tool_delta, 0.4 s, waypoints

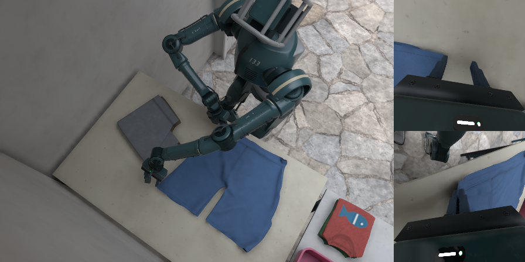R 89 1461 623, 38 87 -31, 73 -49 -48, 3. L -270 1452 352, -27 92 -28, -83 -7 56, 55. Base. Camera 1498, -4 92 38, 100 4 0

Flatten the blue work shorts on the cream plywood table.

R500500500500500500497 L495470488508500503503
